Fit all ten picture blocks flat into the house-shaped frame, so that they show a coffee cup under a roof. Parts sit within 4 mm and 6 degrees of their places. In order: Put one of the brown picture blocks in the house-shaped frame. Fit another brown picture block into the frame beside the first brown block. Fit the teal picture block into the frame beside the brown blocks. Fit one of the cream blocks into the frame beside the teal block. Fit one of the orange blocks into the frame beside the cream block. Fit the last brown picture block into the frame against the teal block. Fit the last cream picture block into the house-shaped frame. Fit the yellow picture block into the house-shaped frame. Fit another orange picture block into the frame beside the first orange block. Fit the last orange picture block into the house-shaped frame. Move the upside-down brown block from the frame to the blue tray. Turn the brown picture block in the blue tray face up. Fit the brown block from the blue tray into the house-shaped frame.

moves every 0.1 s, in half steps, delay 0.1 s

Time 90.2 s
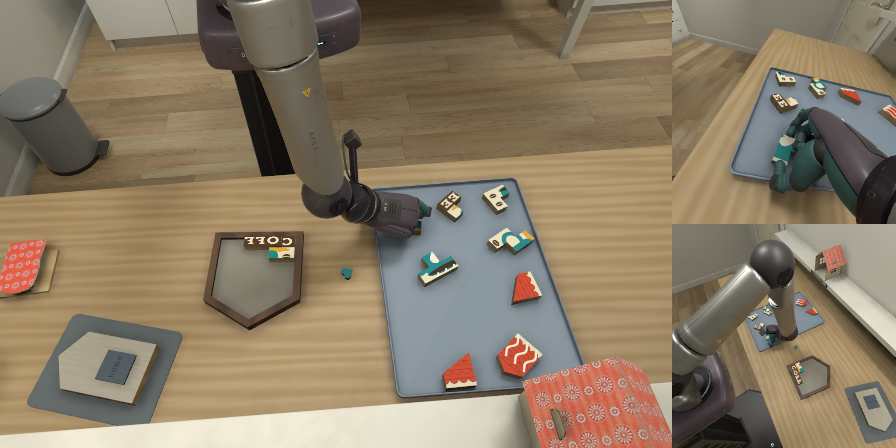C557 R521683376505591541599500489026t517518607i516575608m506544574r490540566l479539560e476551364

R498496502m500500497r500500497
R498476502500502498500t500508498m500500497r500500497l501501498
R494452499502504498500m500500497r500500497l501500498
R479434492502522498500i501492498m500500497r500500497l500500498
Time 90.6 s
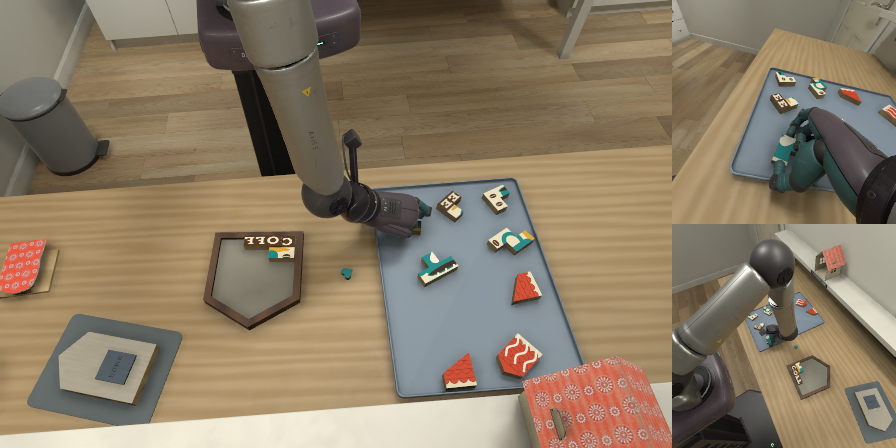C557 R521683376505591541599500489026t517519607i516575608m506544570r490540562l479540556e476551364

R460428484502544500500m500500497r500500497l500500498
R441438479502572500500
R430452474500590500500m500500497r500501497l500501498
R424468473500602500500
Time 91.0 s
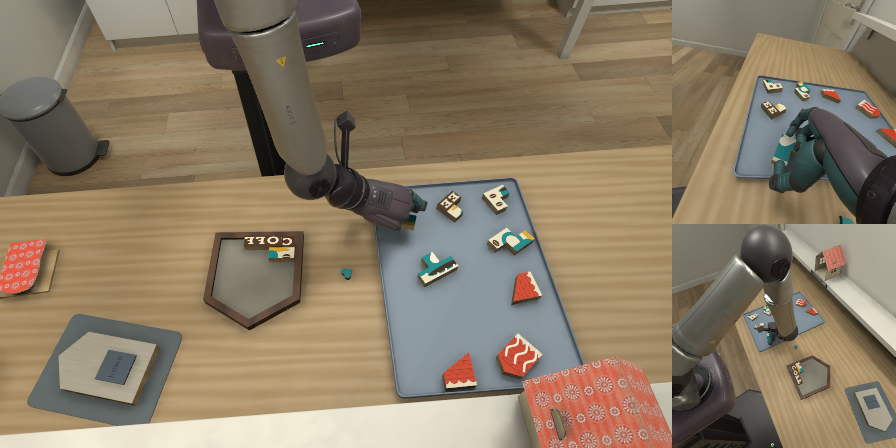C557 R517673374513591540596500471026t517519607i516575608m506544566r490540559l479540553e469541368

R421480475500606500500
R419486474502608500500m500501498r499501499l500501499
R420492472502610500500
R418494472500612502500
